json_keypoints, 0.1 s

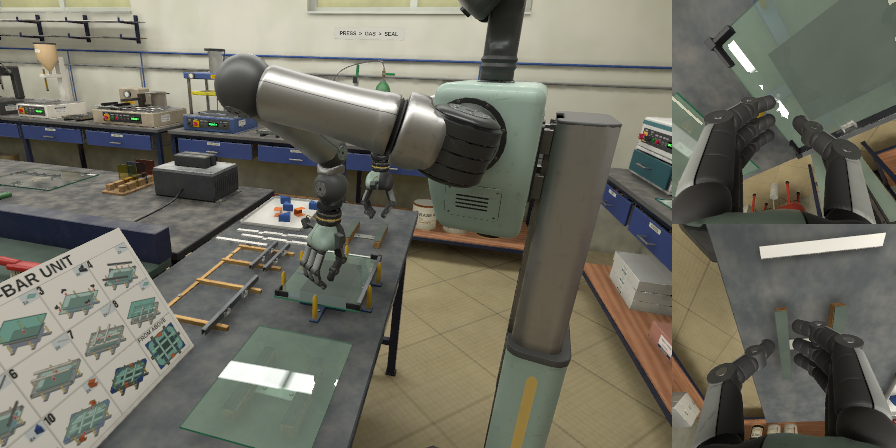R 406 -379 988, -1 1 -100, 99 17 -1, 20, tips 0 -20 145, 23 18 146, 0 18 146, -23 18 146. L 373 77 963, 4 1 -100, -46 -89 -3, 19, tips 0 19 145, 23 -18 147, 0 -18 146, -23 -18 146. Base. Camera -39 895 1456, 40 -84 -36, -90 -44 3
{"right": {"points": [406.7, -379.3, 1107.9, 385.9, -382.0, 988.1, 425.2, -375.2, 987.7], "thumb": [0.0, -19.9, 145.1], "index": [23.0, 17.9, 146.4], "middle": [0.0, 17.7, 146.3], "ring": [-23.0, 18.4, 146.5]}, "left": {"points": [368.0, 75.9, 1083.1, 364.0, 59.3, 962.7, 382.0, 94.3, 963.7], "thumb": [0.0, 19.3, 144.6], "index": [23.0, -18.3, 146.5], "middle": [0.0, -17.7, 146.4], "ring": [-23.0, -18.1, 146.3]}, "base": [0.0, 0.0, 0.000]}

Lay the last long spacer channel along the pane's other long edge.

{"right": {"points": [406.7, -378.5, 1107.1, 385.8, -381.5, 987.3, 425.2, -374.5, 986.9], "thumb": [0.0, -19.5, 144.3], "index": [23.0, 18.2, 146.5], "middle": [0.0, 17.8, 146.3], "ring": [-23.0, 18.3, 146.1]}, "left": {"points": [405.7, 90.9, 1083.0, 406.3, 72.5, 962.8, 410.4, 111.6, 963.2], "thumb": [0.0, 18.9, 144.5], "index": [23.0, -18.4, 146.5], "middle": [0.0, -17.2, 146.4], "ring": [-23.0, -18.0, 146.2]}, "base": [0.1, -0.2, 0.000]}
